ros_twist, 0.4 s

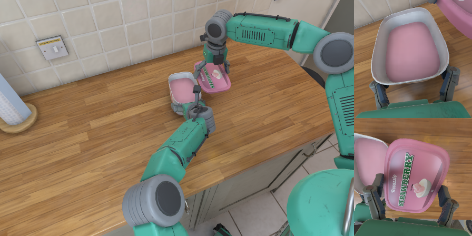R 617 -352 120, 0 0 -100, -49 -87 0, 111. L 622 -228 39, 71 -40 -58, -49 -87 0, 100. Base. Camera 204 216 792, 42 -40 -81, -68 -73 0

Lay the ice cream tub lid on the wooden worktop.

right_twist: {linear: {x: -0.088, y: -0.132, z: -0.111}, angular: {x: 0.00, y: 0.00, z: 0.00}}
right_gripper: {position: 0.101}
left_twist: {linear: {x: 0.000, y: -0.001, z: 0.000}, angular: {x: 0.00, y: 0.00, z: 0.00}}
left_gripper: {position: 0.090}
cmd_vel: {linear: {x: 0.000, y: 0.000}, angular: {z: 0.000}}
